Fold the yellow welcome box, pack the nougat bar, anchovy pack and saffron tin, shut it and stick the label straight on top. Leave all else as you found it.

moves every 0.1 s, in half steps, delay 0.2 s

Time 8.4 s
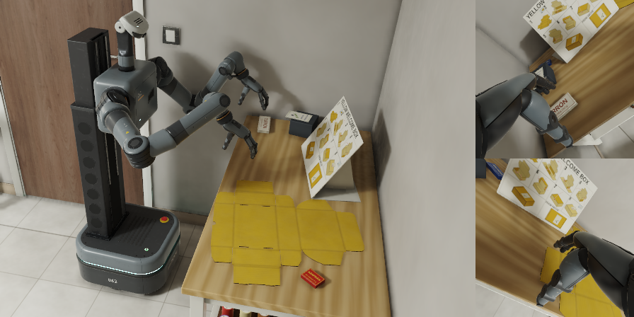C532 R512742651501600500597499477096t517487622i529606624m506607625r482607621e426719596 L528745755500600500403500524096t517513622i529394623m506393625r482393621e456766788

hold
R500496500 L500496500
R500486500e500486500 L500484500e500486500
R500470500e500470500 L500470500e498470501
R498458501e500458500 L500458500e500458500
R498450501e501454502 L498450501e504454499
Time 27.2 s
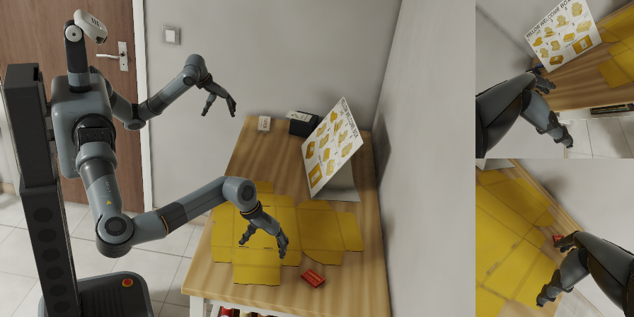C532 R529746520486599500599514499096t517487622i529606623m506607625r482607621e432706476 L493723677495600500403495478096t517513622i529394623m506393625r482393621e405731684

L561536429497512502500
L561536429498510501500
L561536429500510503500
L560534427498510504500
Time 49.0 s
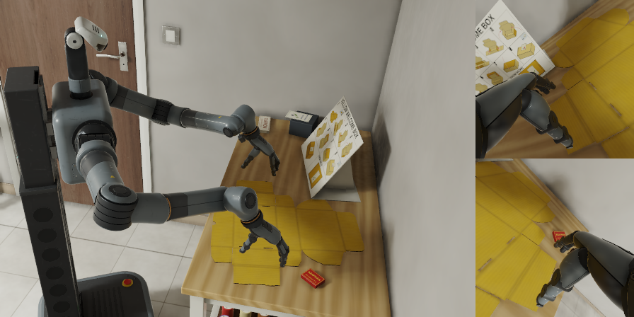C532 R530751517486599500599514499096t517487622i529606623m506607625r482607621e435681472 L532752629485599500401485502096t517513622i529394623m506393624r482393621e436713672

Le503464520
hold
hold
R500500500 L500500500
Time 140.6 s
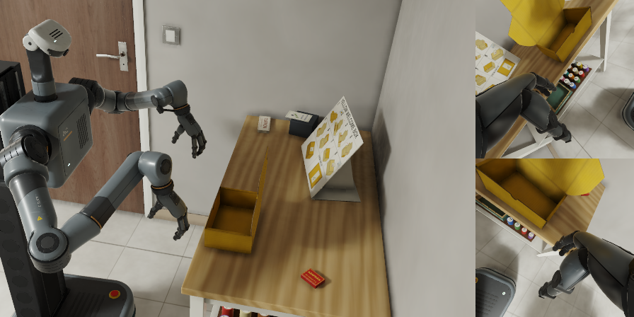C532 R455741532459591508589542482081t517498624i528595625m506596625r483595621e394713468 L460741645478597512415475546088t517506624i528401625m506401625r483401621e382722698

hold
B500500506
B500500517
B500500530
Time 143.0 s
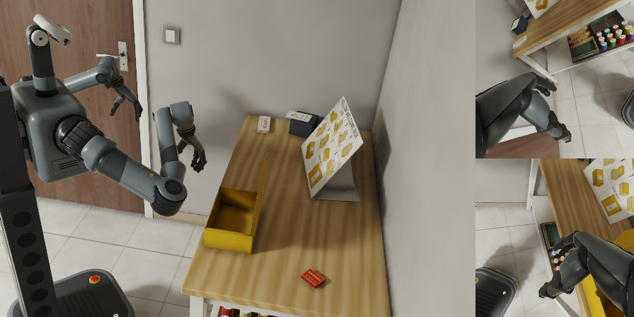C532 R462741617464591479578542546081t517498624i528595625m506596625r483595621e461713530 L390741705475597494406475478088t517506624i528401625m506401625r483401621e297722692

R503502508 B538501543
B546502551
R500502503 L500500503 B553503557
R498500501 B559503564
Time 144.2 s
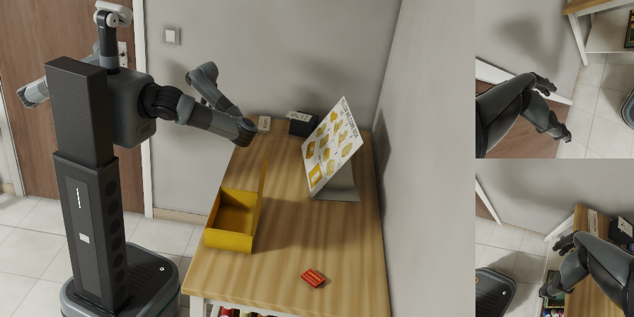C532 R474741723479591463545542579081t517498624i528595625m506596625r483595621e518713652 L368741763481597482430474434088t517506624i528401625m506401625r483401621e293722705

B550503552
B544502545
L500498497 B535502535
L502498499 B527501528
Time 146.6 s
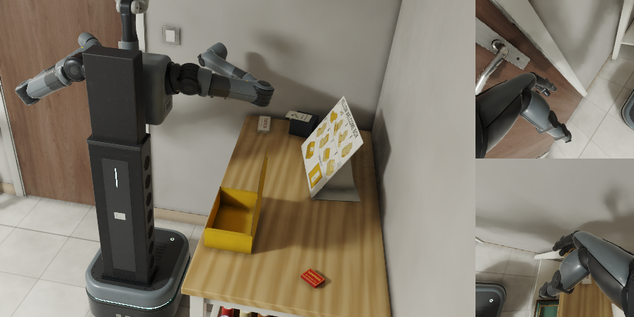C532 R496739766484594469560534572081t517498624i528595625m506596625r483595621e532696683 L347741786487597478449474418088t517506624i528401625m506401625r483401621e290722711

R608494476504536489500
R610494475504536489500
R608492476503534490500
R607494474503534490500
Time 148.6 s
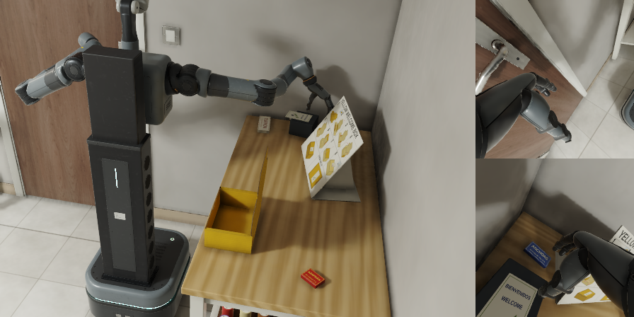C532 R611741742498600500589502454081t517498624i528595625m506596625r483595621e533696681 L347741786487597478449474418088t517506624i528401625m506401625r483401621e290722711

R548536496
R524522499
hold
hold
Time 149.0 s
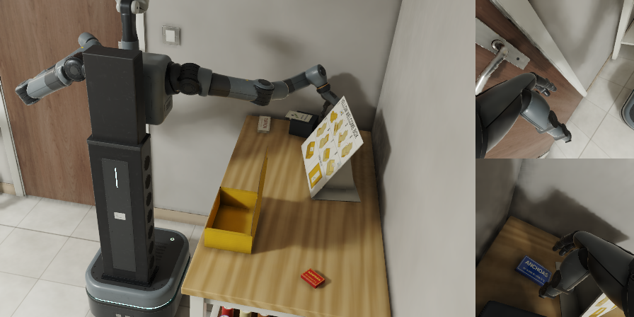C532 R622748740499600500587501450081t517498624i528595625m506596625r483595621e531700692 L347741786487597478449474418088t517506624i528401625m506401625r483401621e290722711

hold
hold
hold
R500500503
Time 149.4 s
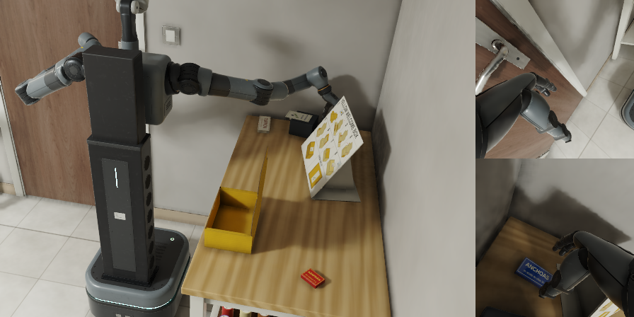C532 R622748740500600500587500450081t517498624i528595625m506596625r483595621e531700692 L347741786487597478449474418088t517506624i528401625m506401625r483401621e290722711

R500500503
hold
hold
hold
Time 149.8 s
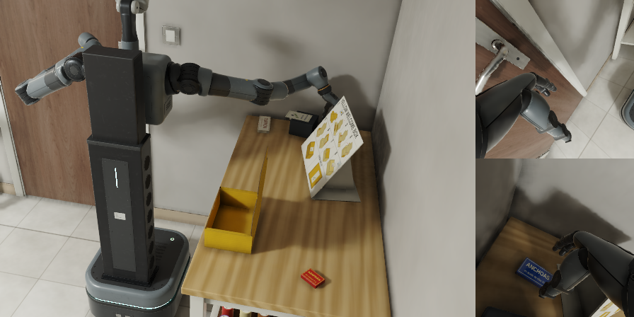C532 R622748740500600500587500450081t517498624i528595625m506596625r483595621e531700692 L347741786487597478449474418088t517506624i528401625m506401625r483401621e290722711

R501528502
R504556505500502500500
R503572508
R503570508
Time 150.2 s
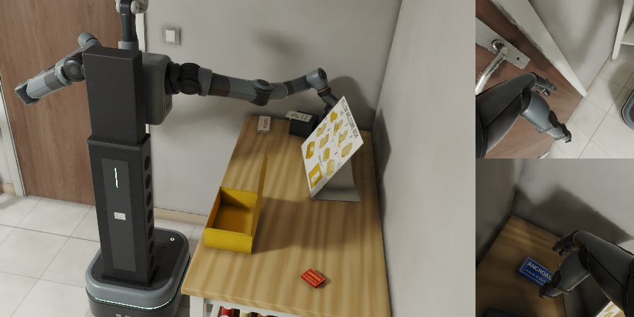C532 R622754741500600500586500450081t517498624i528595625m506596625r483595621e529702695 L347741785487597478449475418088t517506624i528401625m506401625r483401621e290722711

R501556502
R500540500
R500534500
R498530501
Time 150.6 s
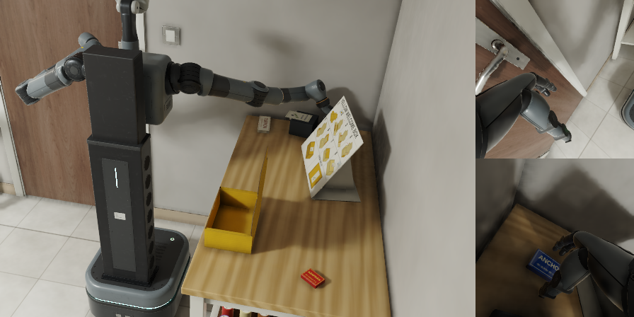C532 R623767742500600500586500449081t517498624i528595625m506596625r483595621e526707703 L347741786487597478449474418088t517506624i528401625m506401625r483401621e290722711

R500516500
hold
hold
hold
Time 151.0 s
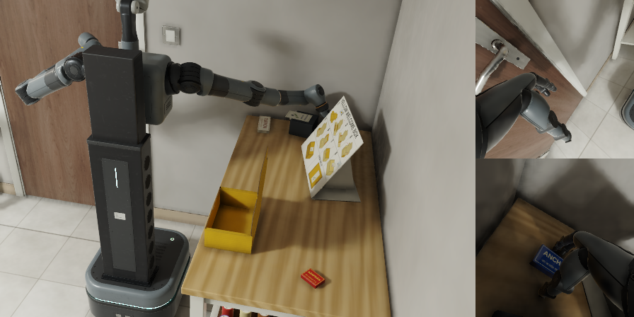C532 R623770742500600500586500449081t517498624i528595625m506596625r483595621e524708707 L347741786487597478449474418088t517506624i528401625m506401625r483401621e290722711

hold
R500502497
hold
hold
hold
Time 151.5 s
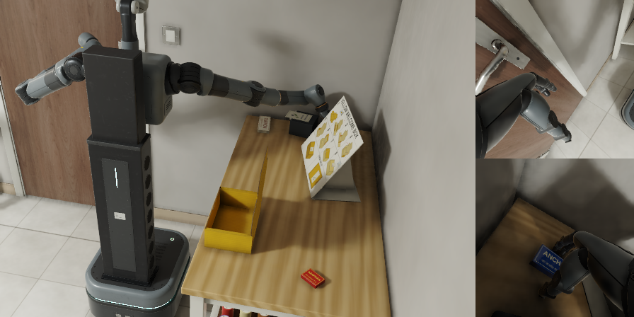C532 R623770741500600500586500449081t517498624i528595625m506596625r483595621e524708706 L347741786487597478449474418088t517506624i528401625m506401625r483401621e290722711

Rt500501500i500498500m500497500r500498500
Rt500503500i500495500m500495500r500495500
hold
Rt500504500i500495500m500495500r500495500
Rt500504500i500495500m500495500r500495500
Ri500495500m500495500r500495500
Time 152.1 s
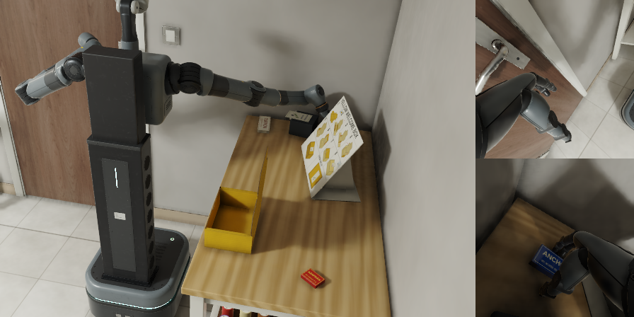C532 R623770741500600500586500449073t517501624i527589625m506591625r484590621e524708706 L347741786487597478449474418088t517506624i528401625m506401625r483401621e290722711

Rt500504500i500495500m500495500r500495500
Rt500504500i500495500m500495500r500495500
Rt500504500i500495500m500495500r500495500
Rt500504500i500495500m500495500r500495500
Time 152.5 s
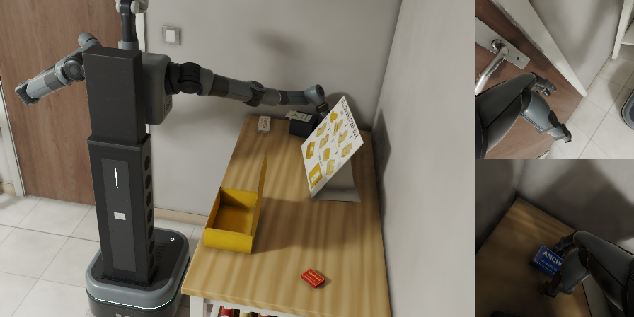C532 R623770741500600500586500449064t517504624i527583625m506585625r484583621e524708706 L347741786487597478449474418088t517506624i528401625m506401625r483401621e290722711

Rt500505500i500495500m500495500r500495500
Rt500505500i500495500m500495500r500495500
Rt500505500i500495500m500495500r500495500
Rt500505500i500495500m500495500r500495500
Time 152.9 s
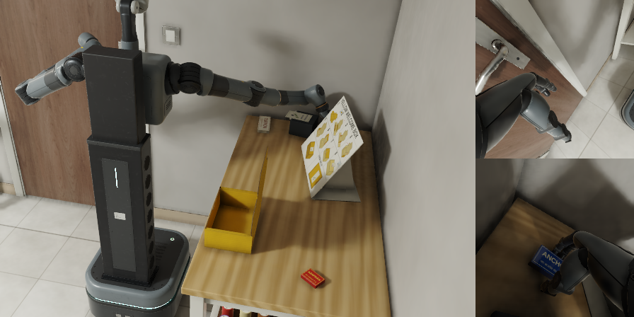C532 R623770741500600500586500449056t517507624i526579625m506580625r485578621e524708706 L347741786487597478449474418088t517506624i528401625m506401625r483401621e290722711

Rt500505500i500495500m500495500r500495500
Rt500506500i499495500m500495500r500495500
Ri499494500m500495500r500495500
Rt500501500i499494500m500495500r500498500
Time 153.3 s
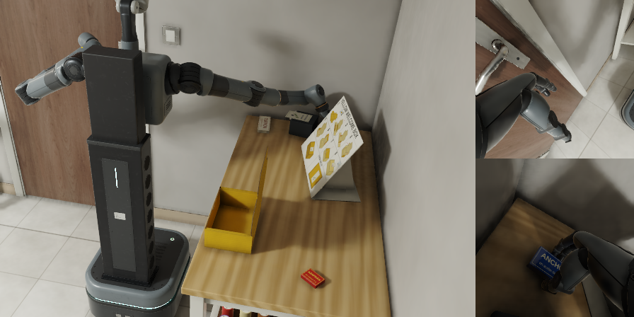C532 R623770741500600500586500449046t517511624i526574625m506573625r485572621e524708706 L347741786487597478449474418088t517506624i528401625m506401625r483401621e290722711

Rt500504500i500498500m500499500
Rt500511499i500496499m500499499r500498499
Rt501518498i499493498m500498499r500497499
Rt501519498i499492498m500496499
Rt501519498i499490498m500494499
hold
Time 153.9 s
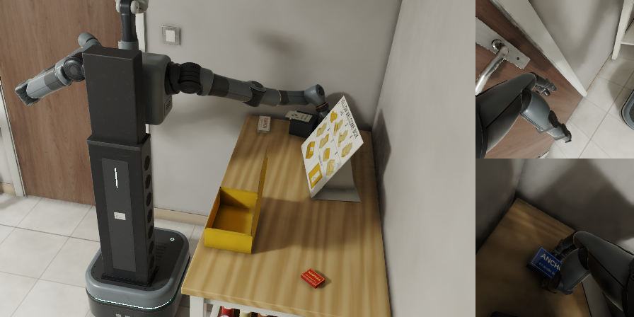C532 R623770741500600500586500449043t517512624i526572625m506572625r485571621e524708706 L347741786487597478449474418088t517506624i528401625m506401625r483401621e290722711

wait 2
R500476500
R500446500500502500500
R500422497
R497412500e523462459
R491404502e522458460
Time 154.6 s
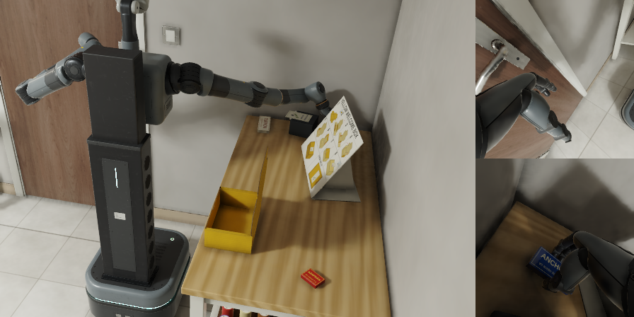C532 R623763741500600500586500449043t517512624i526572625m506572625r485571621e527705699 L348741786486597478449474418088t517506624i528401625m506401625r483401621e290722711

R482406504498498501500
R455426507500488503500
R426450510499480506500
R406470510498474507500
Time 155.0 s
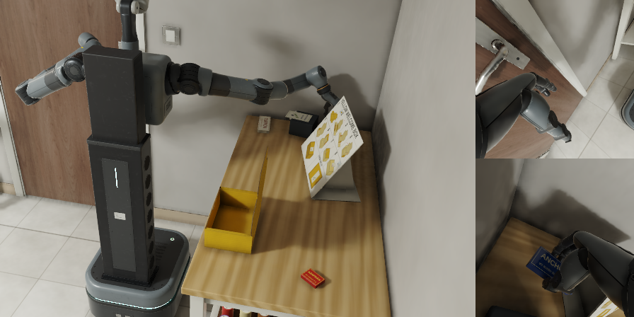C532 R618742742500600500588500452043t517512624i526572625m506572625r485571621e532697688 L347741786487597478449474418088t517506624i528401625m506401625r483401621e290722711

R399484514499472508500
R397492515497470510500
R398492516497470510500e498470448
R398492516497472510500e496480460
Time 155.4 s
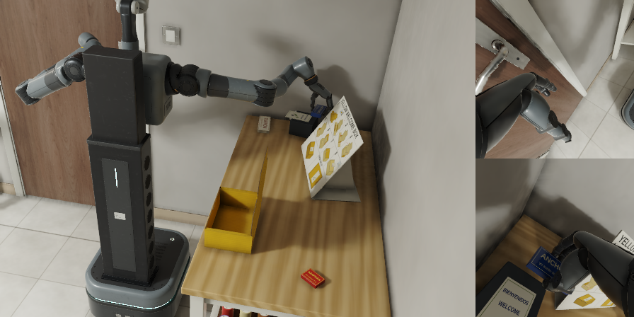C532 R596738745496600497596503471043t517512624i526572625m506572625r485571621e533691671 L347741786487597478449474418088t517506624i528401625m506401625r483401621e290722711

R397492515497472510500
R397490515497470510500
R398492516496470508500
R398494519496470508500
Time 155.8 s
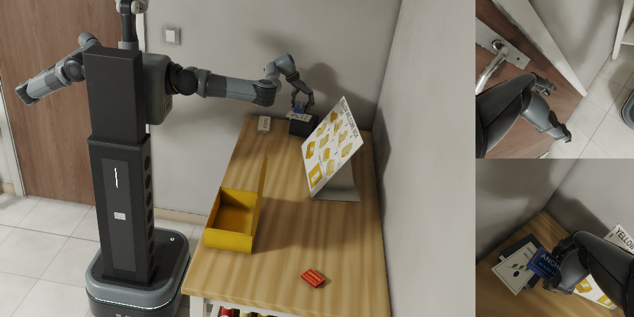C532 R573736749492599493599507493043t517512624i526572625m506572625r485571621e532689663 L347741786487597478449474418088t517506624i528401625m506401625r483401621e290722711

R398496519497468510500e498502491
R398498519497464510500
R398500522497462510500
R399504524496458511500
